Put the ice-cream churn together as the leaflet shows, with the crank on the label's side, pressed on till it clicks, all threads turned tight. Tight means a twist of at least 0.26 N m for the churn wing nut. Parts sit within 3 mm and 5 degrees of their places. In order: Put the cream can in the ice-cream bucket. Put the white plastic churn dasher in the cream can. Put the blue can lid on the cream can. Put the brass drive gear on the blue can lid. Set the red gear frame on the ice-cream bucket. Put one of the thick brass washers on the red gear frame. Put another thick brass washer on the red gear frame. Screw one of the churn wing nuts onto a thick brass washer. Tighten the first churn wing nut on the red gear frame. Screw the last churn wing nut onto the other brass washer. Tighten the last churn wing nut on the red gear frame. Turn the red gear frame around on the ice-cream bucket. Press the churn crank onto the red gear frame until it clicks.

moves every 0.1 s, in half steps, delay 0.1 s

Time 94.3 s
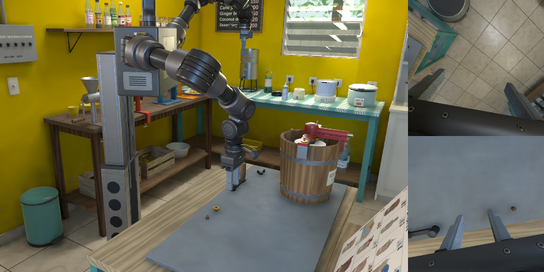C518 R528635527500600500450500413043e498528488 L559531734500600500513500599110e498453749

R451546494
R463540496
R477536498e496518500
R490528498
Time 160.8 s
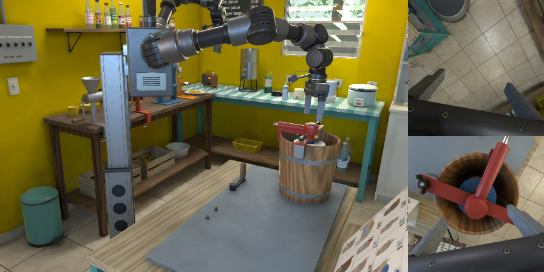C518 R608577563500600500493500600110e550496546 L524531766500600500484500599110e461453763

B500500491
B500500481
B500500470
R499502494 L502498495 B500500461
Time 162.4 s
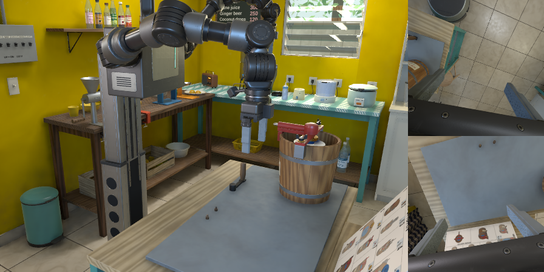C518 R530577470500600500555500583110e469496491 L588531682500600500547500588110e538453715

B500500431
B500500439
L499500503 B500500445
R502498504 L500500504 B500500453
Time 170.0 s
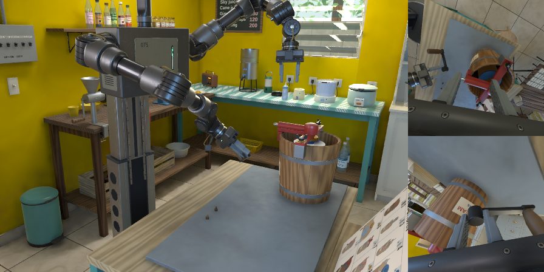C518 R550620578579559485467562571027e478546529 L594552609500598479591491460052e567462678

R527440525452470478500e525456526 L495534461489556485500
R526440523450474479500e530452535 L495536461489556485500
R526442523450476479500e529454544 L497534461490556483500
R525446521453480480500e527452543 L496530464490552483500
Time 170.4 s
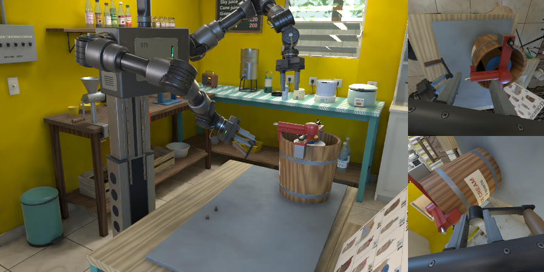C518 R556608583590541485467587538027e483538534 L593560600500596472566479428052e570466674

R526448519454484482500e521464541 L495530467491548485500
R524452518457486485500e511492524 L496526469491544485500
R520460515462488485500e501522511 L498524472493540486500
R519464511465490486500e494548507 L496522473493536486500
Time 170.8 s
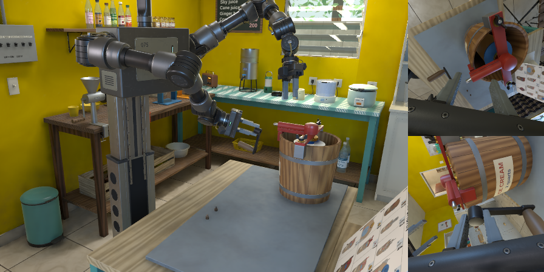C518 R561598587596525485476597504027e487532542 L593566594500594465535467412052e572469670

R522464505466492485500e491552509 L497524470492538484500
R528468498469494486500e494544511 L495530467491546482500
R529478495477496489500e494530507 L496534464490550478500
R526490494e492524497 L498536463489552476500
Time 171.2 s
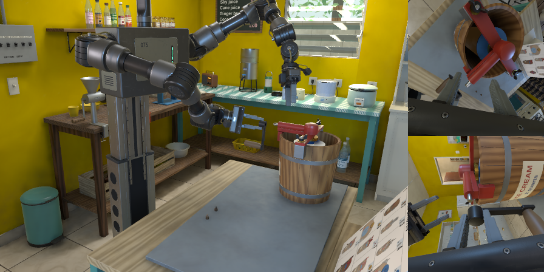C518 R566591588598512486485597480027e485542543 L592572587500592460502460408052e574472666

R516498492e491518491 L498536463490552474500
R506500493500500500500 L497534461490552474500
L495532467492542477500
R498498501 L497528475493526486500
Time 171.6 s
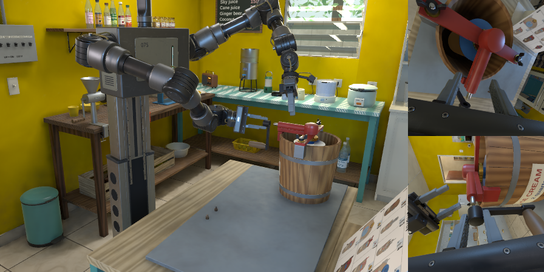C518 R569591587598511486486597478027e484546542 L592579579501589454462457418052e577477660

L499520487497512493500
hold
L500500500
L498498501500500500500
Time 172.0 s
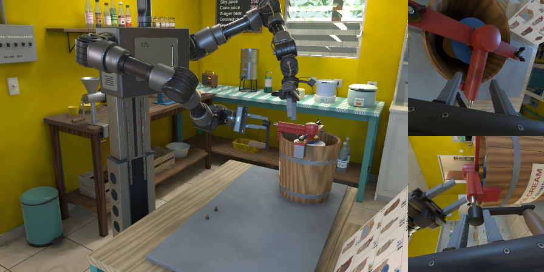C518 R569591587598511486486597478027e484546542 L592583577501588452453458422052e578480656

hold
hold
L500500500
L501510493
L500526482498502501500
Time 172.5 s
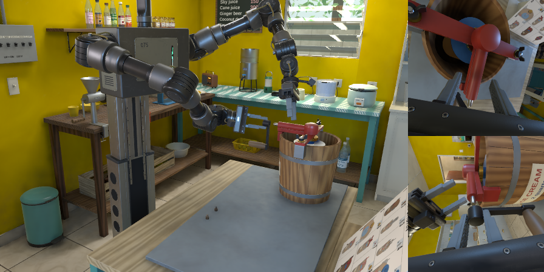C518 R569591587598511486486597478027e484546542 L592583577501588452453458422052e578480657

L500534476
L501532478
L499524483
L498516492
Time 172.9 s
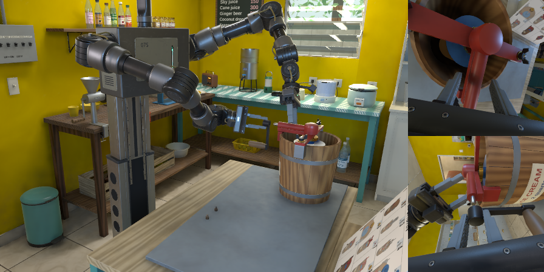C518 R569591587598511486486597478027e484546542 L592589573500587451452457423052e580485652

L498508496
hold
L499500498
L499500498499500498460
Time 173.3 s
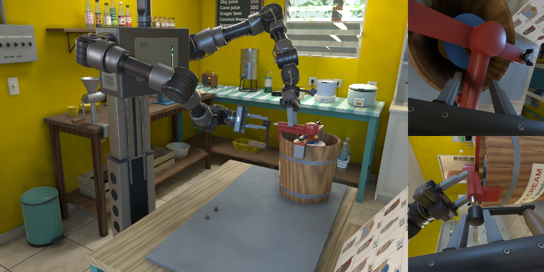C518 R569591587598511486486597478027e484546542 L592591572500587451452457423052e580486650

L499500498500500500460
L498498501500500500460
hold
hold
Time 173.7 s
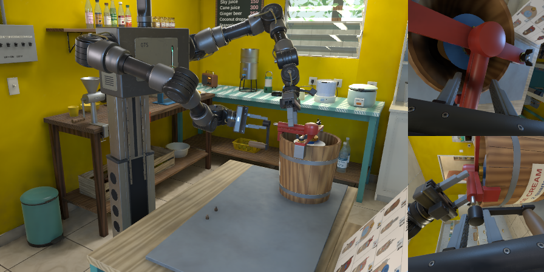C518 R569591587598511486486597478027e484546542 L592591571500587451452457423052e580486650

L500500500
L500500500500500500461
L498498496
hold
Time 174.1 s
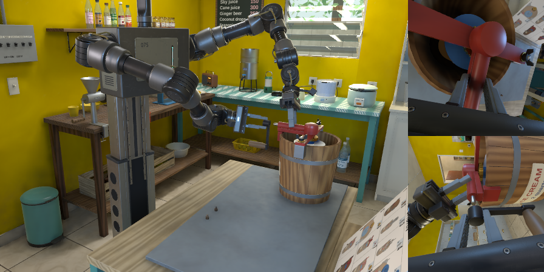C518 R569591587598511486486597478027e484546542 L592591572501588452452458423029e580486650

hold
hold
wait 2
R501498497
R505498496
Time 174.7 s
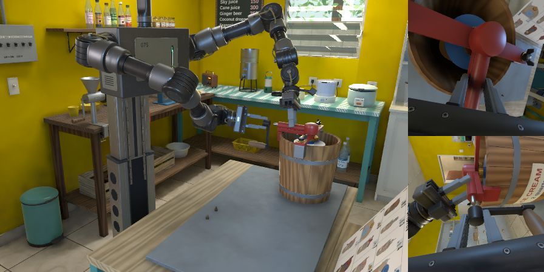C518 R569591587598511486486597478027e484546542 L592591572501588453451459423028e580486649

R508498494502502499500
R510498493
R509498491e492514493
R509498491e492516493
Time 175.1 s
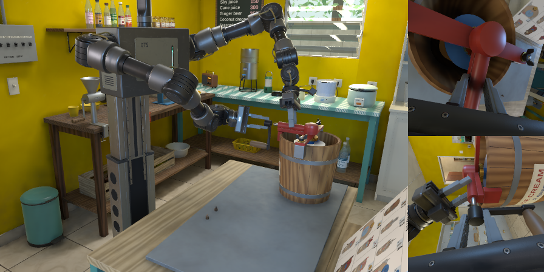C518 R571590586598511485486597479027e483547541 L592591572501588453451459423028e580486649

R509498491e493516494
R508498494e493514494
R507500492e493514494
R510500493e494514496
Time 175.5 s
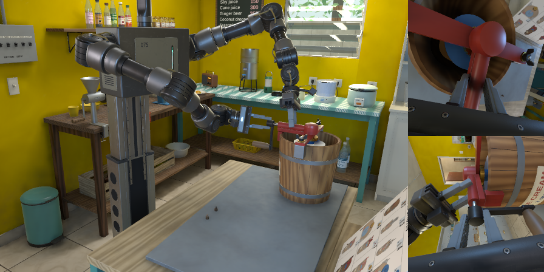C518 R573590585598511485486597479027e481550540 L592591572501588453451459423028e580486649

R510500493e494514496
R509498491e494514496
R509498491e494512496
R507498492e495512498
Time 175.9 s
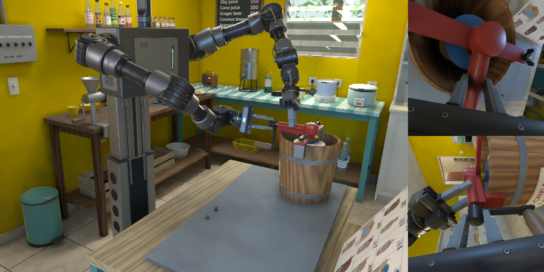C518 R575590583598510485486597479027e480553539 L592591572501588453451459423028e580486649

R507500492e496512500
Re498508501
R503500496
hold
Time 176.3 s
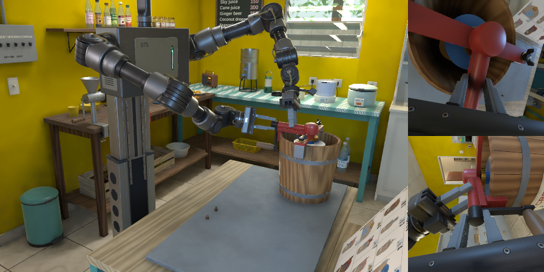C518 R577590582598510485487597479027e479555539 L592591572501588453451459423028e580486649

hold
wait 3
R496498497
hold
hold
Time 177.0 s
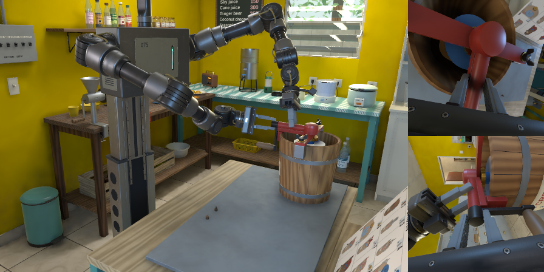C518 R577590582598511486487597479027e479555538 L592591572501588453451459423028e580486649

R504500494 L496500497
R507500492e494514501 Le508512516
R509500491e491520500 L495500498
R514500487e491518500 L494500501e508514523
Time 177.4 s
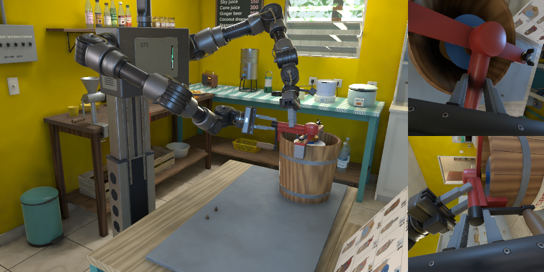C518 R577590582598510486487597478027e478556538 L592591572501588453451459423028e580486649

R517500485 L492500502e508512521
R520498482
R522498481 L490500502
hold
